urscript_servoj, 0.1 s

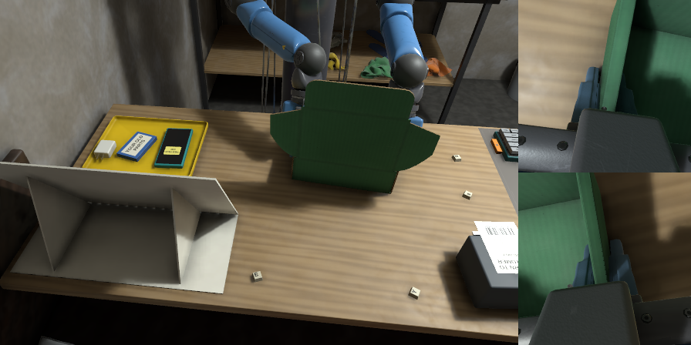R joints -34 -2 91 -22 -68 47, 471 -45 26, 49 -8 -87, -16 -99 0, 14. L joints -4 -5 94 3 -61 -6, 508 178 23, 48 -7 -88, -15 -99 0, 14. Torso joints 758. Base. Camera 1215 -101 683, -71 -4 -70, -5 100 0
servoj([-0.5894, -0.0344, 1.5950, -0.3778, -1.1918, 0.8262]) # right
rq_move(218) # right
servoj([-0.0662, -0.0790, 1.6376, 0.0457, -1.0599, -0.1006]) # left
rq_move(217) # left
set_torso([0.758])
set_base([0.000, 0.000, 0.0000])

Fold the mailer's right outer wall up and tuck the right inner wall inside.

servoj([-0.5836, -0.0310, 1.5416, -0.3819, -1.1414, 0.8312]) # right
rq_move(226) # right
servoj([-0.0554, -0.0844, 1.6193, 0.0585, -1.0217, -0.1202]) # left
rq_move(225) # left
set_torso([0.757])
set_base([0.000, 0.000, 0.0003])
